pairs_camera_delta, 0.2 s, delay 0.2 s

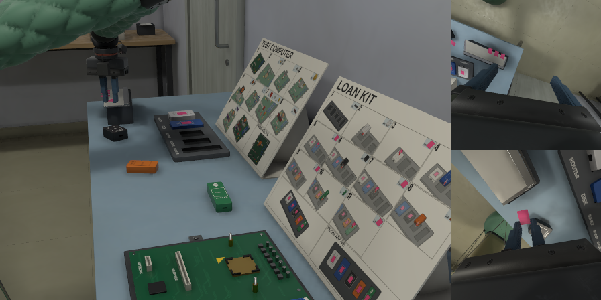R -341 -154 1407, 0 93 37, 99 4 -11, 19. L -530 -511 1608, 0 93 36, -41 -33 85, 110. Camera 466, 0 -93 -36

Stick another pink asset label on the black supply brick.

R: position x=+33 y=+31 z=-58 rotation rx=+0.0 ry=-33.1 rz=-12.9 grip=-5 | L: position x=+0 y=+0 z=+0 rotation rx=+0.1 ry=+0.0 rz=+0.0
